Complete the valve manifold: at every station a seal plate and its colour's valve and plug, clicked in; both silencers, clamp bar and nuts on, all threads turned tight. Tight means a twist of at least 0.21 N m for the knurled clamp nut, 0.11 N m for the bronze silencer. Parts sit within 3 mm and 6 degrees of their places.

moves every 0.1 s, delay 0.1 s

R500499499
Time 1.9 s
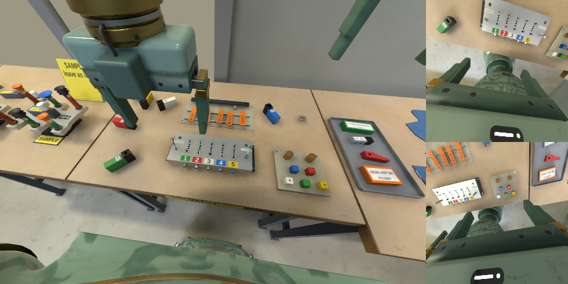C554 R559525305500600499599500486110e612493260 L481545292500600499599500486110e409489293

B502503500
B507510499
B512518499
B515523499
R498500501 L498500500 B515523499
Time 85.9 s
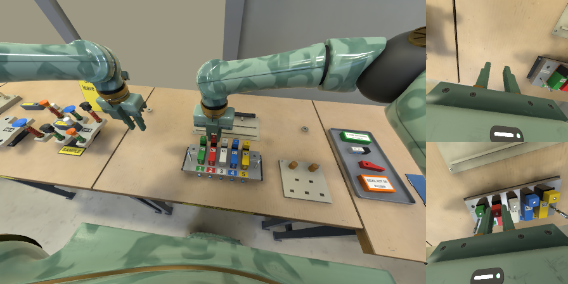C554 R501600323500600499599499486019e567526300 L435594333499600499599500485029e381521290

hold
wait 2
R500501499
R500503499
R500505499
R500506500501500500500
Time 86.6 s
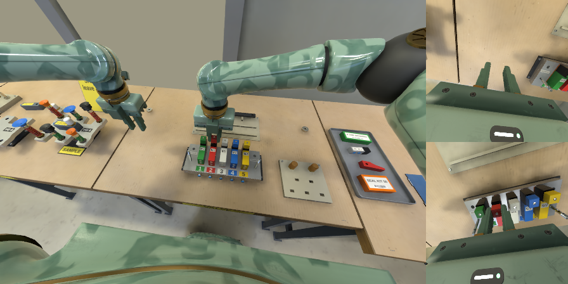C554 R501601323500600498599499486019e567527300 L436594333499600500599500485029e381521290

R501507500
R501508500
R501509500
R501510500
hold
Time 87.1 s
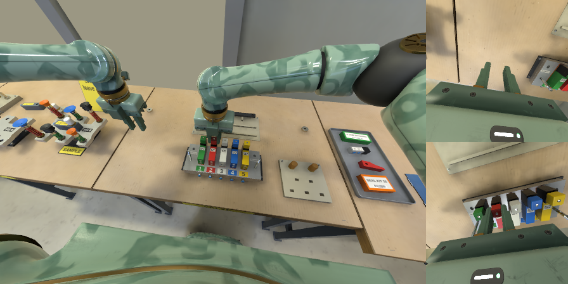C554 R501603324500600499599500486019e567528301 L436594333499600500599500485029e381521290

hold
hold
R501504500
R501501500500500500510
R501500500500500500507
R500498500
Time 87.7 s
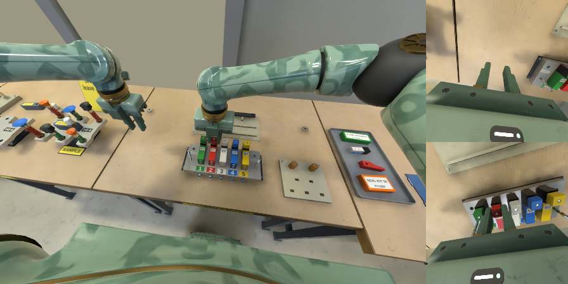C554 R501603323501600499599499486026e567528300 L436594333499600499599500485029e381521290

R500491499
R502485499
R513478497e515489497
R526476493500500500511
R541482490
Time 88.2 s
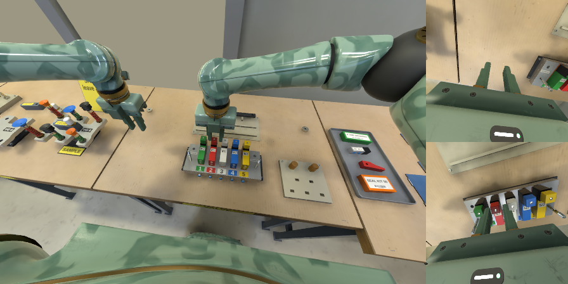C554 R505596322500600499599499486026e574523299 L436594333500600499599500485029e381521290

R550490488
R555497488
R555500488
R556502487
R556504487
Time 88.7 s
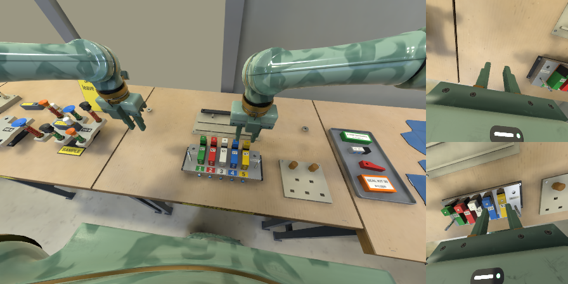C554 R531592316500600500599500486037e600521288 L436594333500600499599500485029e381521290

R556506487
R555508487
R554512487
R552516488
R545521489
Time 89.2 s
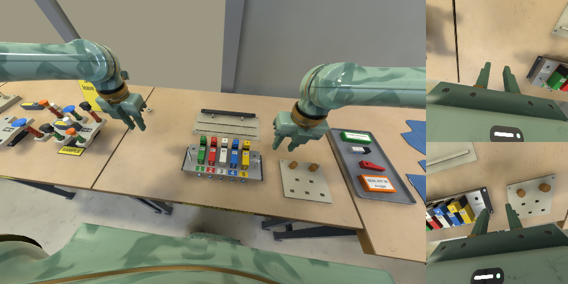C554 R560597310500600499599500486037e621526269 L436594333500600500599500485029e381521290

R535525491
R520523495
R508519499
R502512500
R500505500
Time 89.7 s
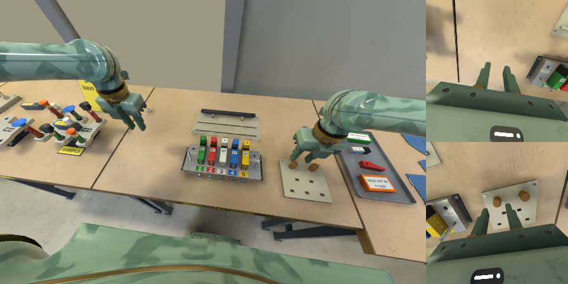C554 R573608307500600499599500486037e626533263 L436594333499600500599500485029e381521290

R500501499
hold
hold
hold
R500505500
R500511500
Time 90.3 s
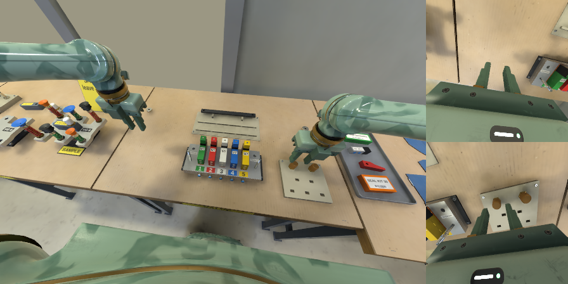C554 R573609307500600499599500486037e626534263 L436594333499600500599500485029e381521290

R500515500
R500516500
R500512500
R500507499
hold
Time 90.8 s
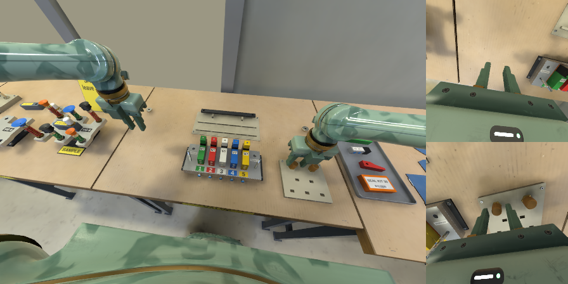C554 R573616307500600499599500486037e626537264 L436594333499600500599501485029e381521290

hold
hold
R500499500500500500463
hold
hold
hold
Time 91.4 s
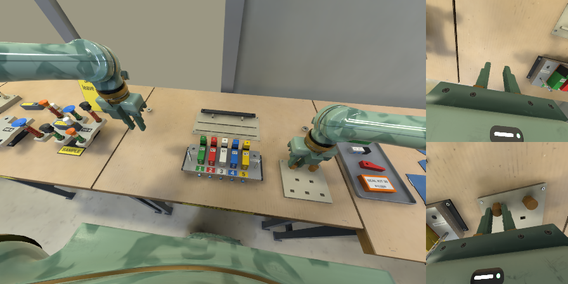C554 R573617307500600499599500486021e626537264 L436594333499600500599500485029e381521290

R500500499
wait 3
R500489499
R498477500
R490467501
R480461503
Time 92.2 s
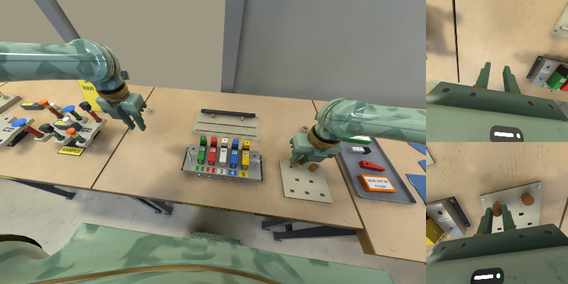C554 R571608307500600499599500486021e626533264 L435594333499600500599501485029e381521290

R467462506
R458466507
R453471508
R450475509
R448479509
